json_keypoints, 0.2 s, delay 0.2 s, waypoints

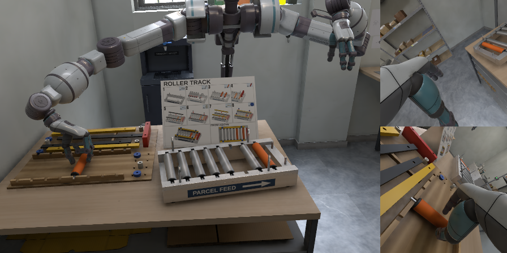R 721 -692 899, 27 5 -96, 0 100 6, 25, tips 21 27 153, 22 89 155, 9 54 92. L 525 378 1179, 0 0 -100, -100 0 0, 119, tips 21 14 152, 30 -130 154, 6 -130 154. Base. Camera 1812 -271 1512, -91 1 -42, 4 100 -5
{"right": {"points": [688.3, -697.9, 1014.6, 720.8, -713.9, 898.1, 721.0, -669.4, 900.6], "thumb": [21.4, 26.7, 153.0], "index": [22.4, 89.0, 154.8], "middle": [8.7, 54.3, 92.4]}, "left": {"points": [525.0, 378.1, 1299.5, 455.4, 378.1, 1179.5, 594.4, 378.2, 1179.4], "thumb": [21.4, 13.7, 151.9], "index": [29.9, -129.6, 153.6], "middle": [5.8, -130.1, 154.5]}, "base": [0.0, 0.0, 0.000]}

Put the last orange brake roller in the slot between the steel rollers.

{"right": {"points": [686.2, -697.5, 1002.6, 718.8, -713.4, 886.2, 719.1, -669.7, 888.5], "thumb": [21.8, 26.9, 153.0], "index": [22.4, 88.9, 154.8], "middle": [8.7, 54.3, 92.6]}, "left": {"points": [524.5, 377.7, 1299.6, 455.0, 377.6, 1179.7, 594.0, 377.6, 1179.6], "thumb": [21.3, 13.5, 151.9], "index": [30.0, -129.6, 153.6]}, "base": [-0.1, 0.0, 0.000]}
